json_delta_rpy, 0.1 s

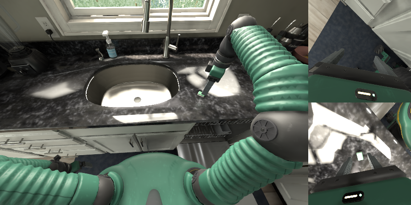R 458 -290 971, -1 0 -100, -83 56 1, 57. L 149 476 550, 0 -1 -100, 48 -88 0, 110. Base. Camera 105 -2 1364, 58 -3 -82, -5 -100 0

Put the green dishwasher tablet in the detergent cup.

{}
